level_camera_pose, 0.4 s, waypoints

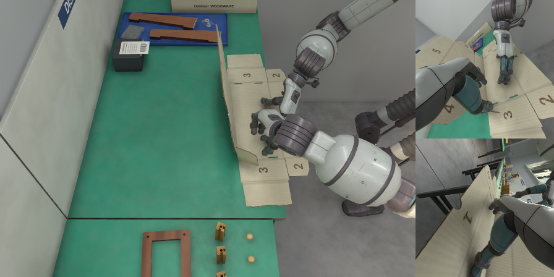R 200 979 804, -70 71 1, -3 -2 -100, 119, tips 21 -35 139, 29 151 140, 6 147 144. L 168 881 644, -17 98 9, 20 12 -97, 55, tips 21 -20 154, 30 -96 155, 6 -96 155. Base. Camera 1790, 0 80 59, 100 0 0
R550745451430571501497498400119t500500500i500500500m500500500 L542720411483598509520512403055t500500500i500500500m500500500 B500500500

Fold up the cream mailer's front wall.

R556741453429570501497498400119t501510506i501478514m500482511 L539722427482598504515507401088t500519499i500482499m500482499
